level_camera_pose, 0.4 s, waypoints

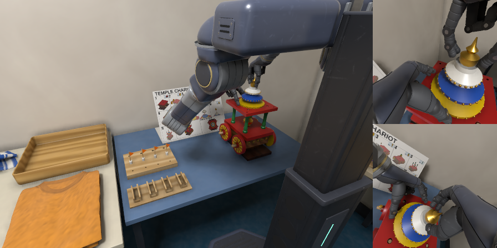R 317 307 930, 0 100 0, -11 0 99, 36, tips 13 20 124, 23 72 125, 6 72 125, -10 42 57, -22 41 52. L 271 400 955, 60 76 -24, -45 8 -89, 96, tips 18 10 122, 24 -104 125, 7 -106 126, -10 -40 66, -22 -39 60. Base. Camera 625, -1 49 87, 100 2 0
R579577483500600500489500599036t500500500i500500500m500500500r500500500l500500500 L568600489560576476455508411096t500500500i500500500m500500500r500500500l500500500 B500500500

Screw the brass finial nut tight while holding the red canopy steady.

R580577483500600500461500592039t502499500i500502500m500502500r500499507l501497506 L568602488559577475454506411085t496498500i500499499m498504500l500501500
